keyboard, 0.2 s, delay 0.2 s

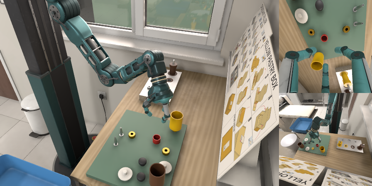R 80 638 675, 1 100 1, -39 0 92, 59, tips 0 -38 152, 33 19 152, -33 19 152. Base. Camera 810, 0 61 79, 100 1 0

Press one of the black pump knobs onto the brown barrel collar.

> a23 f2 s43 e2 x1
